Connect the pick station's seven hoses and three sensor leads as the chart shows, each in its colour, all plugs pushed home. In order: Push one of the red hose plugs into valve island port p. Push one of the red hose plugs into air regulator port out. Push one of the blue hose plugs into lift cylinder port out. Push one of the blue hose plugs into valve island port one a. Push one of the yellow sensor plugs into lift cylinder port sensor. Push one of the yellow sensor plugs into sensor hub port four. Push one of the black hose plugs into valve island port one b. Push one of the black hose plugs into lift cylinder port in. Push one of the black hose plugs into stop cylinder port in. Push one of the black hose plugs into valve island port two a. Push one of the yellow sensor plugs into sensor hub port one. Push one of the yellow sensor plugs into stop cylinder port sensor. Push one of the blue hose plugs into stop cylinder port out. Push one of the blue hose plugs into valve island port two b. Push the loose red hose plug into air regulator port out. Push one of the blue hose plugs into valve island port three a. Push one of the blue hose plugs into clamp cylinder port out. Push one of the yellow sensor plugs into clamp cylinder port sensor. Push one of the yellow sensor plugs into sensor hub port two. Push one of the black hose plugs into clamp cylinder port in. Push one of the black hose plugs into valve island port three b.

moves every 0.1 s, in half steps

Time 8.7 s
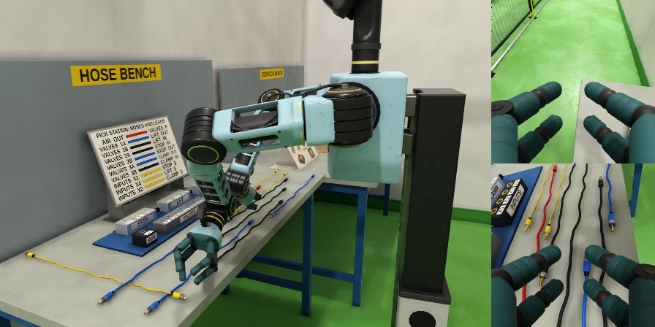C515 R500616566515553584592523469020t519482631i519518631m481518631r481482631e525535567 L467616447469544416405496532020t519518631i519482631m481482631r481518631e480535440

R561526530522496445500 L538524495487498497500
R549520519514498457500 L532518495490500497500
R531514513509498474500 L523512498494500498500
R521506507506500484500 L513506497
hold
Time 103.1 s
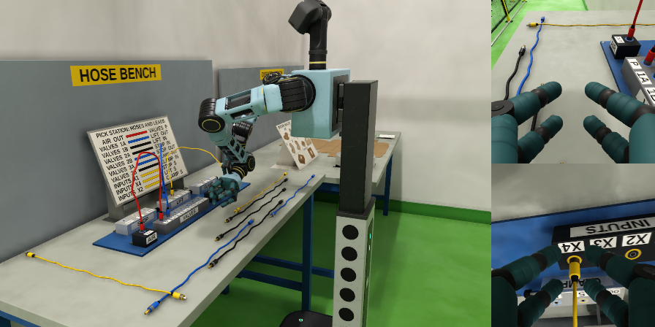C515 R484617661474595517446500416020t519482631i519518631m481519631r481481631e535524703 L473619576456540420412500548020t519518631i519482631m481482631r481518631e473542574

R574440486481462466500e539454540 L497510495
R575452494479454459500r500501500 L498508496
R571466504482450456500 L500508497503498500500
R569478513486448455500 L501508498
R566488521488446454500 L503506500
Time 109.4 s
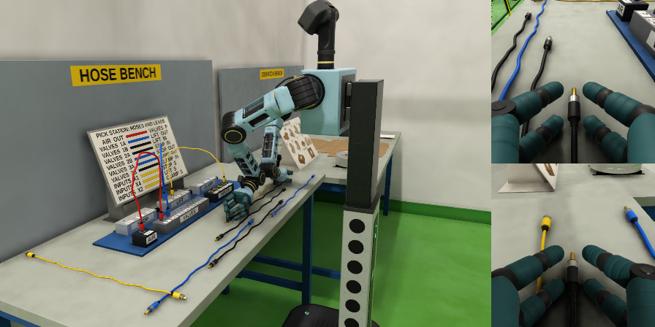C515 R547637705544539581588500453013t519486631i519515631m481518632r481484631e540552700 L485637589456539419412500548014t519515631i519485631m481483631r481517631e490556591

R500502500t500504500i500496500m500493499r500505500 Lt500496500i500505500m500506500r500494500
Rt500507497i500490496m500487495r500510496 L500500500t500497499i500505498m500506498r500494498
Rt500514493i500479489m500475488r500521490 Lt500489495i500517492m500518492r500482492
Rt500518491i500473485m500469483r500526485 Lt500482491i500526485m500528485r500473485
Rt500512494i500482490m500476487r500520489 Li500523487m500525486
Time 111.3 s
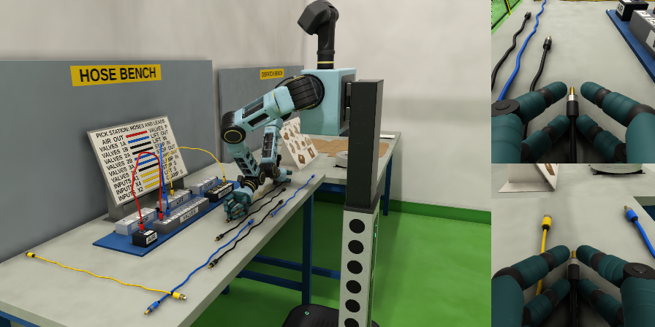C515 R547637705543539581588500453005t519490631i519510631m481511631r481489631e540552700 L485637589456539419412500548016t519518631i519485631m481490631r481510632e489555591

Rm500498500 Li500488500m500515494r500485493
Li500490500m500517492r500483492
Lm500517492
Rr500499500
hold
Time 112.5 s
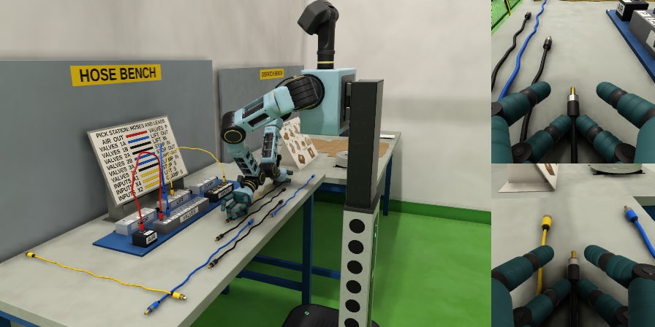C515 R547637705543539581588500453029t519473631i519519631m481510631r481490631e540552700 L485637589456539419412500548040t519529631i519472631m481491631r481510632e489555591

Rm500484493r500516493
Rm500483492r500517492
hold
hold
hold
R503498505489500507500e510488529 L500496497509500495500
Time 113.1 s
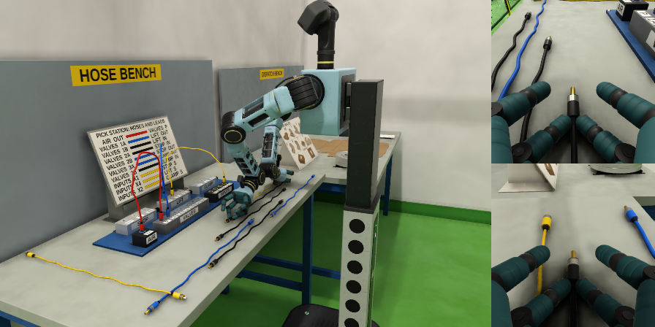C515 R547637705543539581588500453040t519472631i519528631m481510632r481490631e540552700 L485637589456539419412500548040t519529631i519472631m481491631r481510632e489555591

R505492507477500512500e520476555 L499490494522500489500
R507484511464500519500e536454589 L496484492535500482500
R510478510455500523500e556450605 L496478489545500477500
R510474510450502526500e581450619 L496474486550500471500e454434389
R508472509447502529500e605458618 L499472486553498471500e467448361
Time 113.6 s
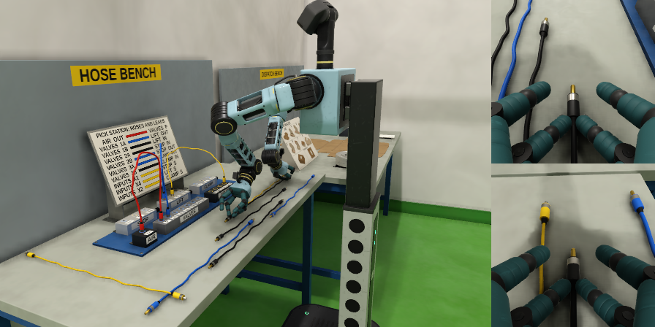C515 R548635707537563568588499453040t519472631i519528631m481510632r481490631e549544717 L484634588463563432412500548040t519529631i519472631m481491631r481510632e481544578

R508468509447502529500e627462610 L497468487553498471500e482460343
R506462508447500529500e645466598 L496464489554498472500e501462338
R505454507447500529500 L496456492554500472500e518462339
R500450503446500531500 L498452496554500472500
R498452496445500530500 L503452503554500472500
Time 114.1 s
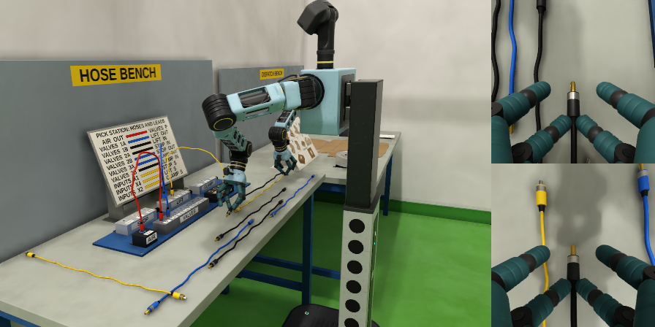C515 R548627708520591537588500452040t519472631i519528631m481510632r481491631e578536737 L484627587481591463412500547040t519529631i519472631m481491631r481510632e481536545

R496456489445500530500 L505458509554500472500
R493464484447500529500 L509466515554500472500
R491472480452500527500 L509472518550500474500
R490482481458500523500 L510482519543500479500
R491490482468500517500 L509490515534500484500
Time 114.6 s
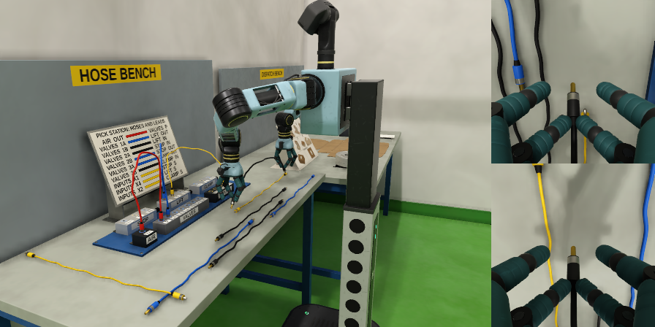C515 R546620703500600500588500453040t519472631i519528631m481510632r481491631e604530740 L486620591500600500412500547040t519529631i519472631m481491631r481510632e492530523

R493494489480500512500 L505496509520500491500
L502498504509500495500
hold
hold
hold
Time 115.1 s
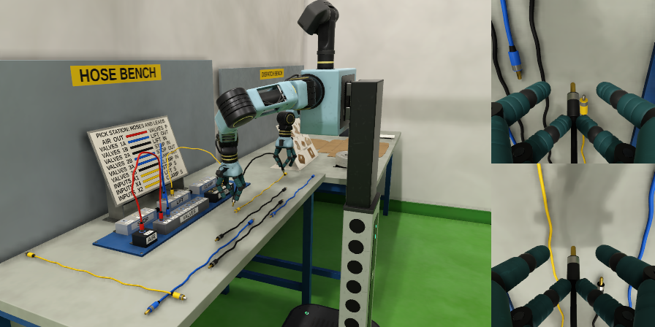C515 R545619702495599491588500453040t519472631i519528631m481510632r481491631e608530739 L486619593504600508412500548040t519529631i519472631m481491631r481510632e494530520

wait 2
B501503500
B503511500
L501500498 B506524500
B509536500
B512547500
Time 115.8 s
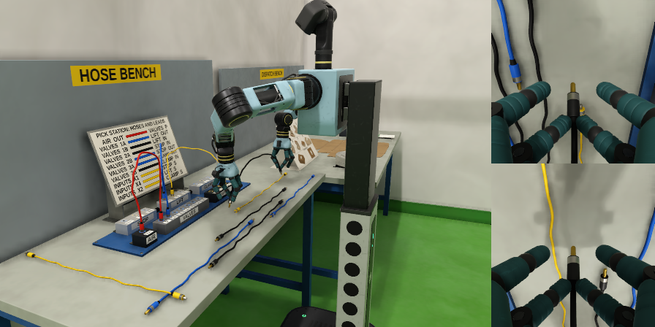C515 R540620696494599491588500453040t519472631i519528631m481510632r481491631e602530733 L481619587504600508412500548040t519529631i519472631m481491631r481510632e488530513

B515555501
B516560501
B516562500
B516561500
B515557500
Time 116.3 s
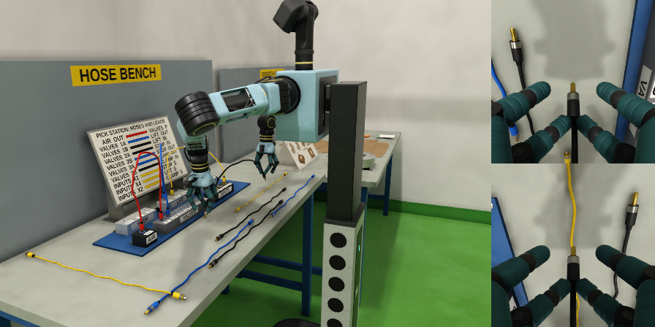C515 R519619671495599491588500453040t519472631i519528631m481510632r481491631e582530709 L460619562505600508412500547040t519529631i519472631m481491631r481510632e468530490

B514551500
B511542500
B508531500
B505519500
hold
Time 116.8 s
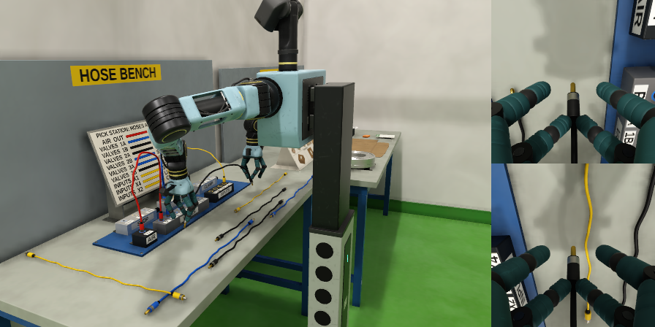C515 R505619655495600492588500453040t519472631i519528631m481510632r481491631e569530694 L447620546505599509412500547040t519529631i519472631m481491631r481510632e455530474

hold
hold
hold
hold
R487488484499508502500 L495480496496498502500
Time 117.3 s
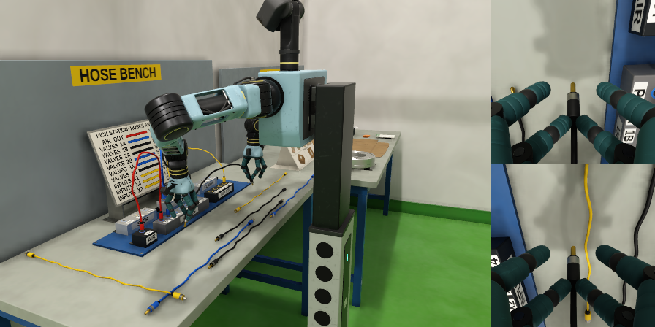C515 R506619656495599491588500453040t519472631i519528631m481510632r481491631e568530694 L447619547504600508412500547040t519529631i519472631m481491631r481510632e455530474

R476478475496520502500 L494458501492496504500
R459466461493534505500 L492432506486494507500
R444460454492546506500 L492422509484490507500
R428458446491558508500 L492414509480488509500
R418460443490564510500 L492414509478486508500
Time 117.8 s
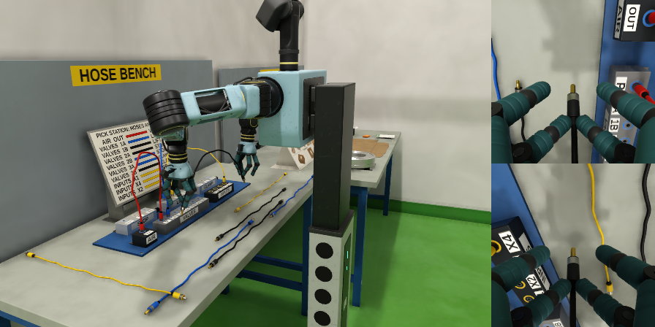C515 R496613649489599489573501432040t519472631i519528631m481510632r481491631e561530694 L445606548500600499410500543040t519529631i519472631m481491631r481510632e453527476

R411464442491568511500 L492414509478486508500
R406470444491568514500 L494416511478486508500
R400474449493570515500e402504484 L494418513477486509500e468462551
R394480452493570515500 L493418515474486510500
R385488460496570515500 L489416520472484508500
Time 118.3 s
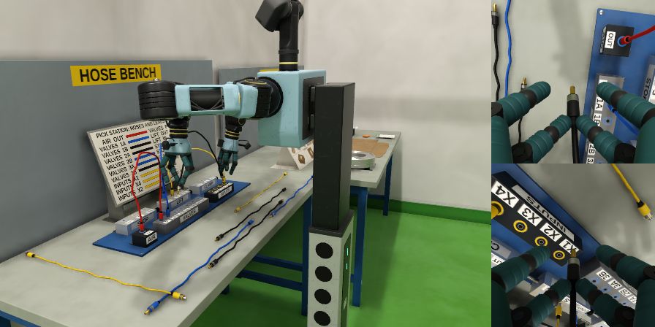C515 R475607637476597493530501405040t519472631i519528631m481510632r481491631e540531692 L443588550494598482406500533040t519529631i519472631m481491631r481510632e447520484

R377498466497568513500 L485416521471484507500
R366514478500566513500 L481414523468484507500
R359526492500562510500 L477418525467486509500e476448586
R369540509501550506500 L477428522470488509500e485440581
R385544520499536502500 L478446518474490507500e494440570
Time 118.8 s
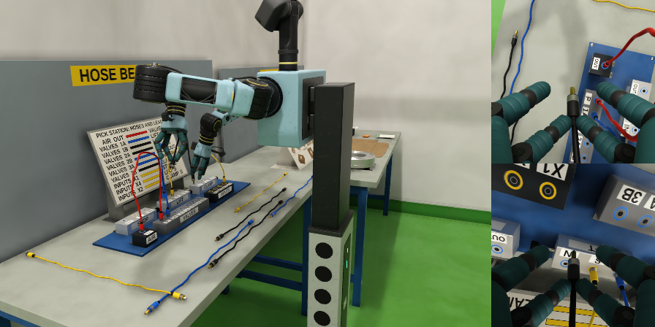C515 R446610633470595505483500401040t519472631i519528631m481510632r481491631e517536680 L438571554491591460403500522040t519529631i519472631m481491631r481510632e442510500

R416542524500522500500 L483464512481492505500e499456548
R443532523500512497500 L488478505487496503500e502468535
R470518517 L494488501493498502500
R490508510
hold
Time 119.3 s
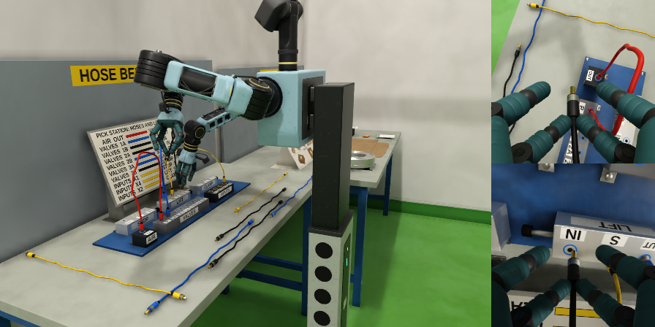C515 R433617637472596508473500404040t519472631i519528631m481510632r481491631e510540673 L435566555491587451402500519040t519529631i519472631m481491631r481510632e442503507

hold
hold
hold
hold
R503500503
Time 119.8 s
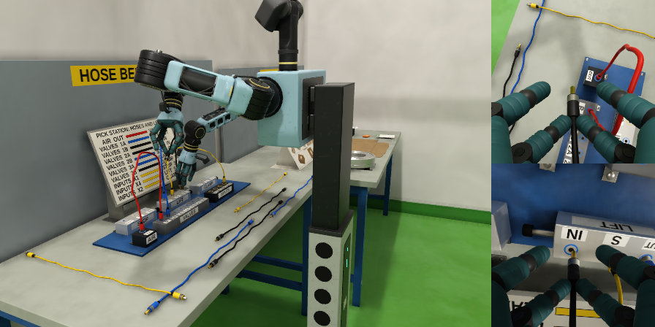C515 R433617638472596508473500404040t519472631i519528631m481510632r481491631e510540673 L435566555491587451402500519040t519529631i519472631m481491631r481510632e442503507

hold
hold
hold
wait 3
R502502501
R500506503
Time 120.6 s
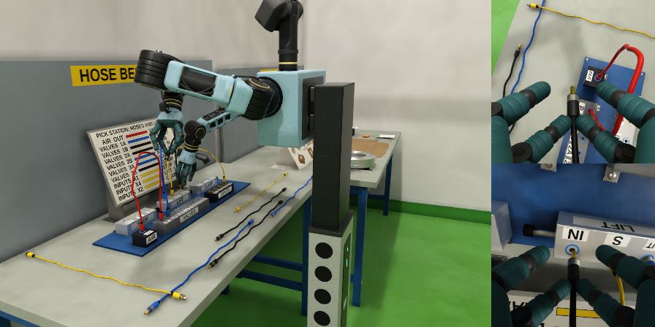C515 R433617638472596508473500404040t519472631i519528631m481510632r481491631e510540673 L435566555491587451402500519040t519529631i519472631m481491631r481510632e442503507

R500508503
R499508502
R499506502
R497506500
R496504502
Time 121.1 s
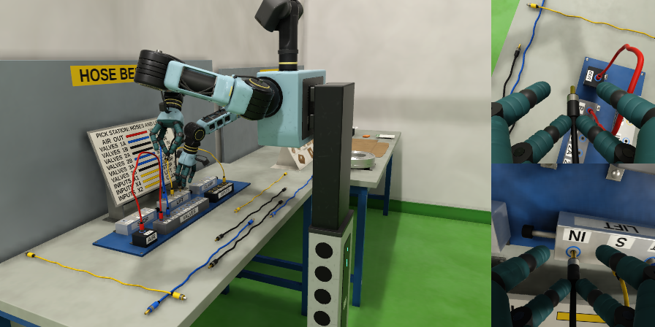C515 R432619638472596508473500404040t519472631i519528631m481510632r481491631e510541672 L435566555491587451402500519040t519529631i519472631m481491631r481510632e442503507

R497504500
R500504500
R503504500
hold
hold
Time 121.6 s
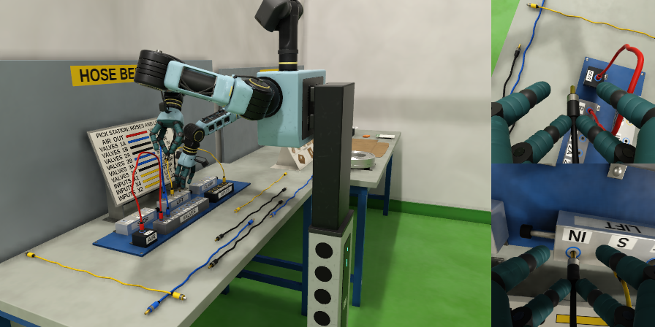C515 R432620639472596508473500404040t519472631i519528631m481510632r481491631e509542672 L435566555491587451402500519040t519529631i519472631m481491631r481510632e442503507

R504500498
hold
hold
R503500500
hold
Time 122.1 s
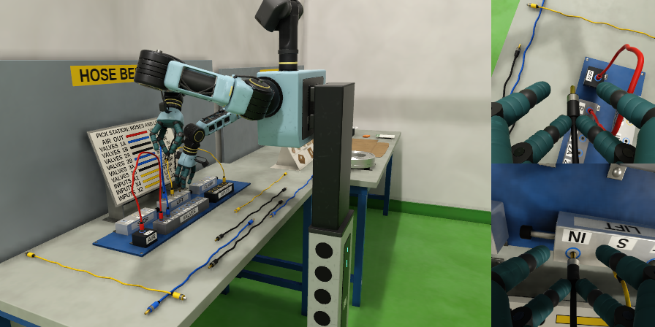C515 R432620639472596508473500404040t519472631i519528631m481510632r481491631e509542672 L435566555491587451402500519040t519529631i519472631m481491631r481510632e442503507

hold
hold
R506502499
R507504498
R510506498
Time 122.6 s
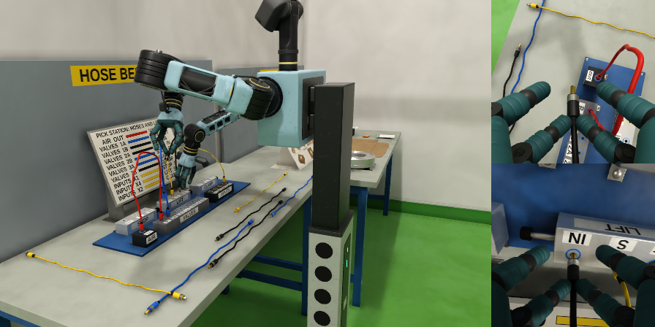C515 R432620638472596508473500404040t519472631i519528631m481510631r481491631e509542672 L435566555491587451402500519040t519529631i519472631m481491631r481510632e442503507

R510510498
R508514499
R506516499
R503520500 L502500501
R502518501
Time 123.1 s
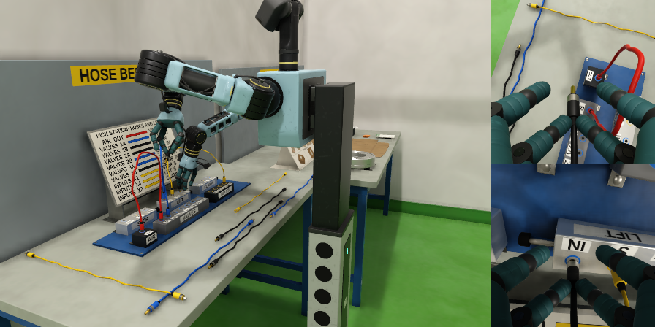C515 R433622638471595508473500404040t519472631i519528631m481509631r481491631e510543672 L436566555491587451402500519040t519529631i519472631m481491631r481510632e442503507

R502522501
R502524501
R502528501
R502530501m500495498r500505498
R504524501m500492497r500508497
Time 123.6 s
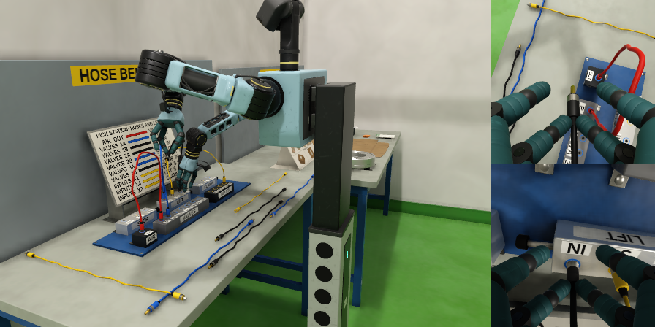C515 R433624638470595508473500404040t519472631i519528631m481509631r481490630e510544671 L436566555491587451402500519040t519529631i519472631m481491631r481510632e442503507

Rm500490496r500511497
R504514501m500487496
R504504501r500511498e494492498
R504496501m500488497r500510499e497492500
R503492500e497492500
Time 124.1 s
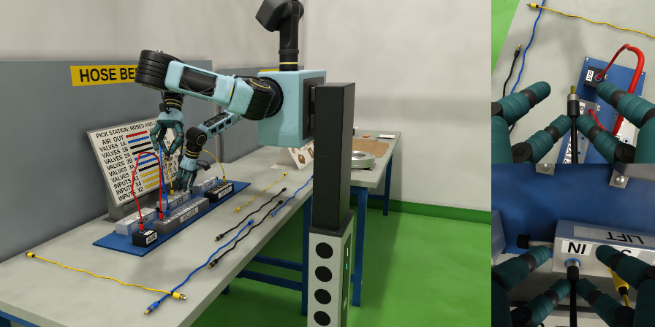C515 R433623638471595508473500404040t519472631i519528631m481510632r481490632e510543672 L435566555491587451402500519040t519529631i519472631m481491631r481510632e442503507

R503494500e498496499
R503496500m500494496r500506496
hold
Rm500493496
Rm500490495r500508495
Rt500506500i500495500m500499500r500501500
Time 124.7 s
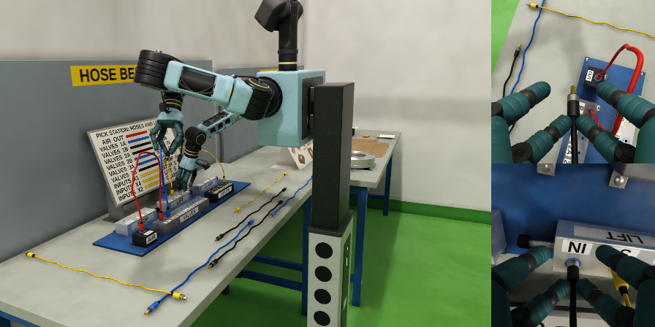C515 R433623638472596508473500404040t519472631i519528631m481510631r481490631e509543672 L435566555491587451402500519040t519529631i519472631m481491631r481510632e442503507

Rt500510500
Rt500505500i500495500r500501500
Rt500505500i500495500r500501499
R503498500t500503500i500495500
R508492496i500495500m500508499r500493499 L503500503504492498500e503492503
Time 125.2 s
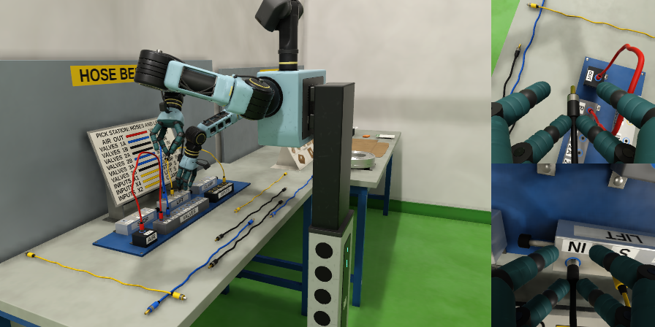C515 R433623638472596508473500404025t519480631i519521631m481511632r481489631e509542672 L435566555491587451402500519040t519529631i519472631m481491631r481510632e442503507

R518484491500498503500m500509499r500491499 L505502507510484498500e506486499
R530476486500496503500r500492500 L508504509515472497500e506488492
R541468482500494503500m500503500r500497500 L511506515521462499500
R549464478500492497500 L514512517527452499500
R555462480499488494500 L515518520530444501500
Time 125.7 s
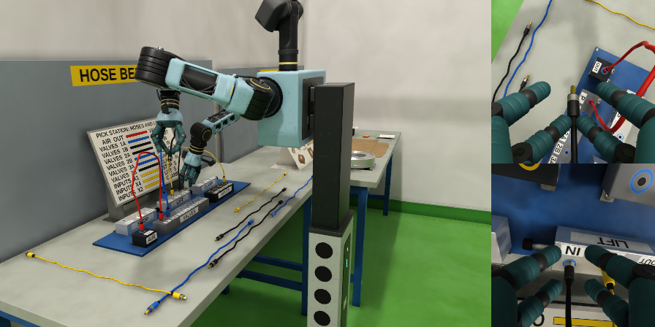C515 R439618635470595507476500403020t519482631i519518631m481518631r481481631e513540676 L437567558501592461400500497040t519529631i519472631m481491631r481510632e443502505

R558466483499484489500 L515524523532440503500
R560468487497480485500 L515528523531440507500
R562470491497476479500 L518534525531440510500
R565474497498474475500 L518538525528440513500
R567478503500468469500 L518540528527440514500
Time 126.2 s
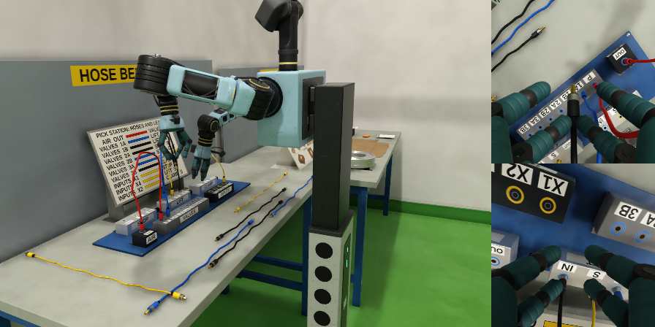C515 R452611632480598502491500400020t519482631i519518631m481518631r481482631e517536681 L440574564509598485411501454040t519529631i519472631m481491631r481510632e444507497

R570482509501464464500 L518544528526440516500
R574486514503460458500 L517548530523440519500
R574490520506456455500e497484500 L517552530522442521500
R573494524510454454500e489486494 L516552528519446521500
R574498527511452452500e483488489 L512552526516452521500
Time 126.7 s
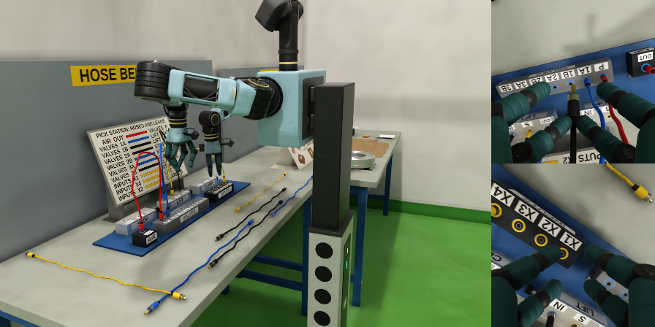C515 R468608636508600504521502402020t519482631i519518631m481518631r481482631e519532682 L443585571497600503439500421040t519529631i519472631m481491631r481510632e444510495

R571502530515454453500e477494484 L511552525513456521500
R567506532518454453500e472498480 L508550522510460519500
R564510532522454454500e468498476 L506548521509464518500
R563512534527452455500e466506472 L503548518507468516500
R560514534530452457500e464508468 L502548517506472515500
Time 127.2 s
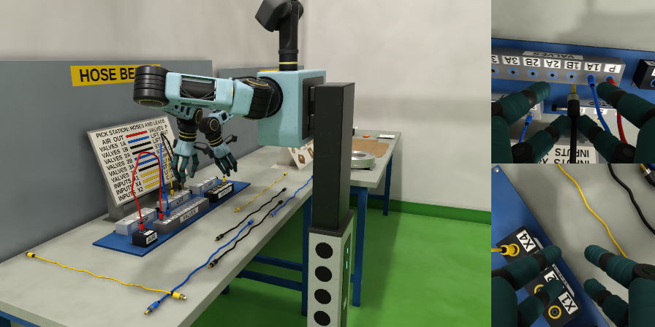C515 R483610643536590524553502415020t519482631i519518631m481518631r481482631e514532679 L444596576482598507466500406040t519529631i519472631m481491631r481510632e441514502

R559516535531454459500 L500548516504476514500
R559518535535456461500 L498548512503478513500
R558520537538456464500 L495548512503480513500
R555524534539456465500 L491550511504482511500
R552526535542458467500 L490550510502484510500
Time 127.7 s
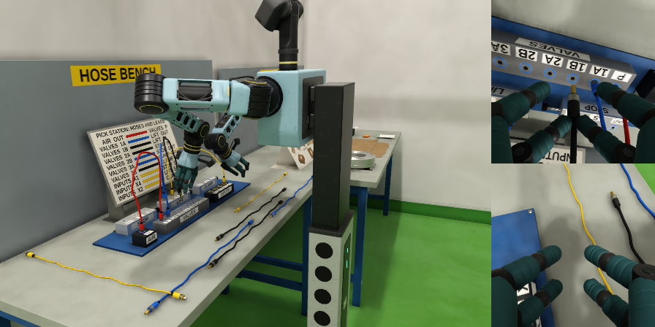C515 R495613651545568558579501438020t519482631i519518631m481518631r481482631e508535672 L442607579472596505482500402040t519529631i519472631m481491631r481510632e438519511

R546526532541464472500 L485550506502488507500
R538524529539470475500 L485544503501490506500e497522523
R526520522531478481500 L486536504
R519514515523484488500 L490526502500496503500
R511508509514490493500 L494516501
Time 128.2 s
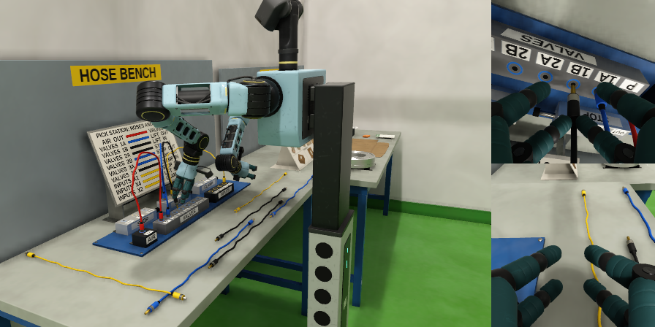C515 R502618658540542582590500456020t519482631i519518631m481518631r481482631e503542664 L439616580468595503489500401040t519529631i519472631m481491631r481510632e438524515

hold
hold
hold
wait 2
L502498501
R501500498 L502496501
